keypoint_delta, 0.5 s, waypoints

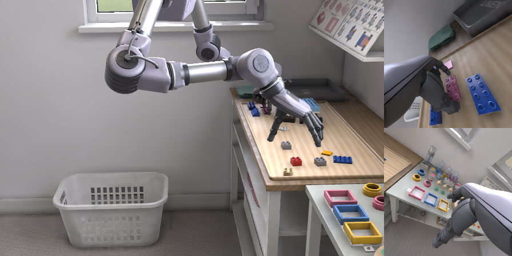R 259 478 1245, 0 100 0, 99 0 -13, 96, tips 15 -12 123, 26 105 124, 5 106 125, -16 106 122, -40 102 103. L 327 712 2230, 0 100 0, 22 0 -97, 49, tips 15 -3 123, 24 -89 125, 5 -44 75, -11 -41 66, -27 -37 59. Base. Camera 732, 0 34 94, 100 1 0

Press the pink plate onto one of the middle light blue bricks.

R500500500 L499506500497500514504501483t501489494i500512493m500500498r500500499l500500499 B500500500
